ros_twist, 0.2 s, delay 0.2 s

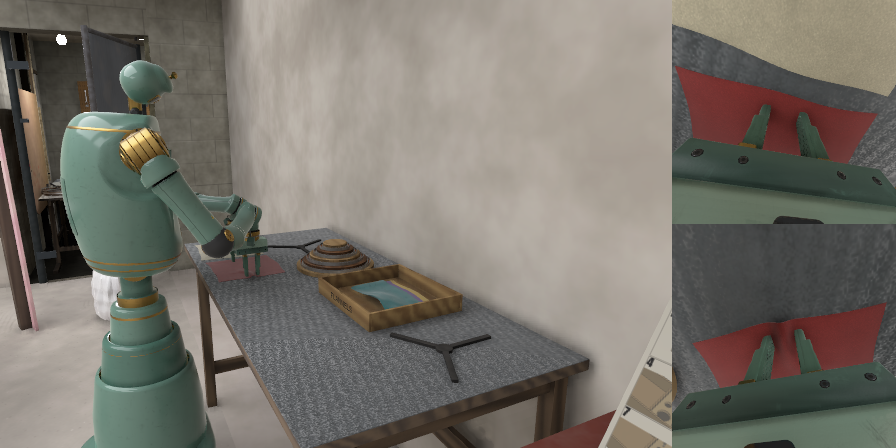R 378 -24 13, 0 -1 -100, -100 0 0, 29. L 380 174 13, 0 1 -100, 100 0 0, 36. Base. Camera -25 -1593 540, 41 88 -22, 90 -43 -1

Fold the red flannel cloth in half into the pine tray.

right_twist: {linear: {x: 0.000, y: 0.000, z: 0.000}, angular: {x: 0.00, y: 0.00, z: 0.00}}
right_gripper: {position: 0.028}
left_twist: {linear: {x: 0.000, y: 0.000, z: 0.000}, angular: {x: 0.00, y: 0.00, z: 0.00}}
left_gripper: {position: 0.028}
cmd_vel: {linear: {x: 0.000, y: 0.000}, angular: {z: 0.00}}
